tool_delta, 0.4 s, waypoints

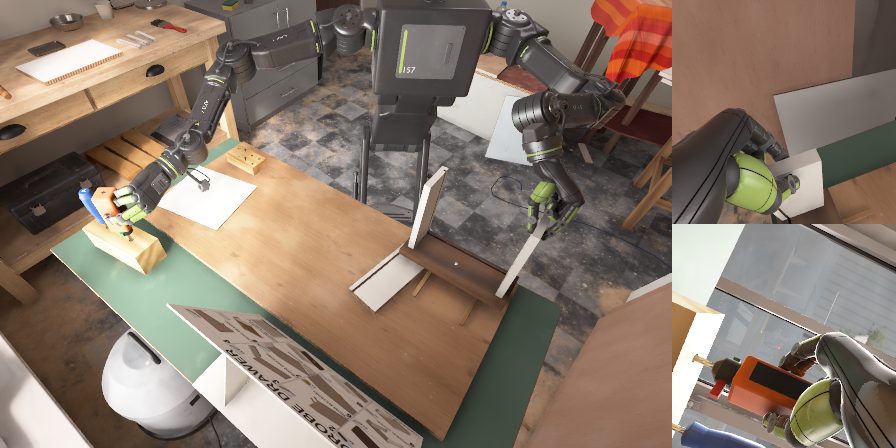R -490 602 578, -93 28 -24, 24 -3 -97, 36, tips 15 21 124, 24 72 125, 6 72 125, -10 43 56, -22 42 51. L 399 528 464, -25 90 -35, -81 0 59, 1, tips 15 -35 124, 16 -58 126, 7 -45 63, -10 -43 56, -22 -42 51. Base. Camera 1594, 1 74 67, 100 -1 0

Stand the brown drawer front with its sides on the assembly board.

R500500500500500499495t500499500i500501500m500501500r500499500l500500500 L499500500500499501499t506462479i510543472m500501501r500501500l501501501 B500500500
